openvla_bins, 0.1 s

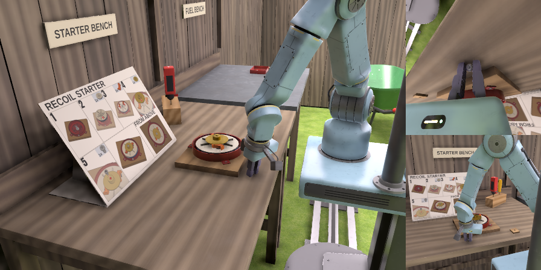R 140 106 953, -8 85 52, -76 28 -58, 13. Base. Camera 1351, -3 -91 -41

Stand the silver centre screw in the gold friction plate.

128 128 128 128 128 128 0 128 128 128
